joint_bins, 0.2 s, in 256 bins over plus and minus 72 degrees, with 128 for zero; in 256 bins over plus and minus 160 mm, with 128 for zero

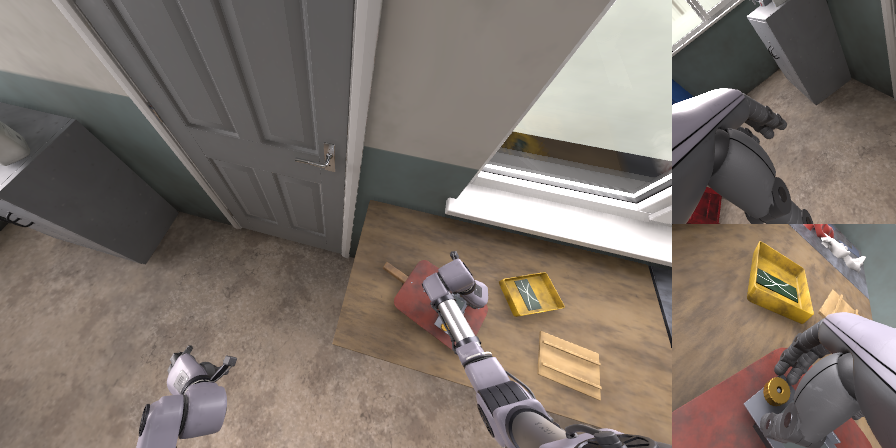R joints -6 15 76 -17 -89 121, 287 -492 57, -1 0 -100, -48 -88 0, 40, tips 15 19 124, 23 74 125, 5 73 125, -11 41 63, -27 39 55. L joints -32 26 130 164 75 -107, 293 325 179, 12 2 -99, -61 -79 -9, 96, tips 15 12 123, 26 -105 124, 5 -106 125, -16 -106 122, -40 -102 103. Torso joints 659. Base. Head -15 63. Camera 221 -16 952, 44 -12 -89, -26 -97 0

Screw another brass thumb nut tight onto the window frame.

115 130 138 121 153 99 108 128 128 128 128 128 128 128 128 128 128 127 129 128 128 129 128 128 128 128 128 128 255 128 128 128 128 128 128 128 128 128 128 128 128 128 128 128 128 128 128 128 128 128
